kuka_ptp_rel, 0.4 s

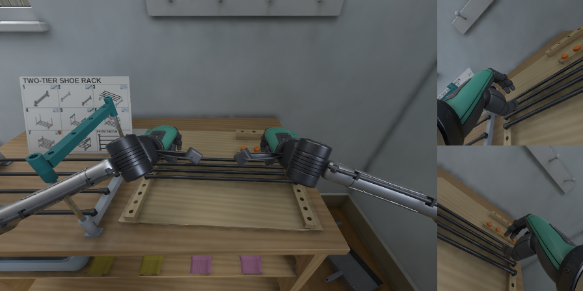R joints 69 52 -67 125 15 -78 72, 563 -135 142, 43 -2 -90, 90 -4 43, 23, tips 15 28 124, 23 66 126, 6 66 125, -10 40 66, -21 39 60. L joints 61 49 -57 123 15 -74 63, 574 126 140, 42 -1 -91, -91 3 -42, 23, tips 15 -28 124, 24 -66 125, 6 -66 125, -10 -40 66, -22 -39 60. Torso joints 207. Base. Head 0 27. Camera 167 0 470, 80 0 -60, 0 -100 0

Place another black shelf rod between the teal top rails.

R: PTP_REL {A1 -4.44, A2 -0.23, A3 -3.21, A4 -2.27, A5 -6.77, A6 3.72, A7 3.56}
R: GRIP(23.1)
L: PTP_REL {A1 -3.65, A2 0.34, A3 -3.67, A4 -2.38, A5 -6.02, A6 4.96, A7 3.60}
L: GRIP(23.2)
SET_torso({t1 1.2})
